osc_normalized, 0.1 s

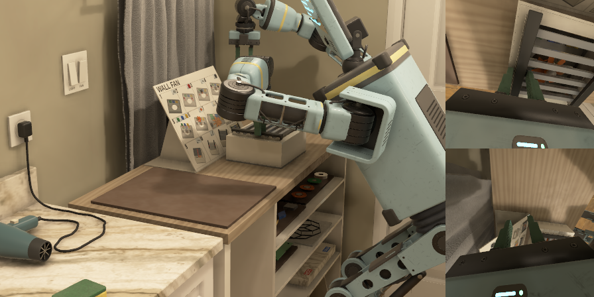R 611 -265 265, 1 0 -100, -96 -29 -1, 32. L 427 56 111, -1 -1 -100, -9 -100 1, 28. Base. Camera -333 2147 706, 38 -88 -28, -92 -39 0

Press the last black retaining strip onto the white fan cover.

[0.000, 0.000, 0.000, 0.000, 0.000, 0.000, 0.41, 0.000, 0.001, -0.002, 0.000, 0.000, 0.000, 0.39, 0.000, 0.000, 0.000]
